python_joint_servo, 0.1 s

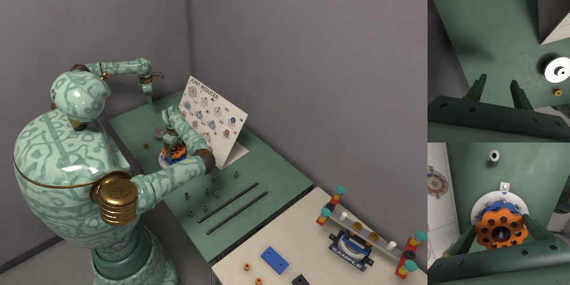R joints 82 -1 -88 85 -141 112 120, 407 79 78, -2 -1 -100, -94 -35 2, 99. L joints 87 71 -85 90 119 -104 27, 471 465 117, 0 0 -100, -42 -91 0, 52. Torso joints 336. Base. Camera 34 -723 1002, 42 57 -71, 80 -59 0
right.servo_j([1.435, -0.026, -1.534, 1.490, -2.452, 1.958, 2.087])
right.gripper.move(0.099)
left.servo_j([1.523, 1.244, -1.480, 1.568, 2.085, -1.819, 0.463])
left.gripper.move(0.052)
torso.move(0.336)
base.move(0.000, 0.000, 0.000)

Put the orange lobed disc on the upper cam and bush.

right.servo_j([1.434, -0.045, -1.532, 1.428, -2.419, 1.968, 2.048])
right.gripper.move(0.089)
left.servo_j([1.523, 1.245, -1.480, 1.570, 2.085, -1.820, 0.464])
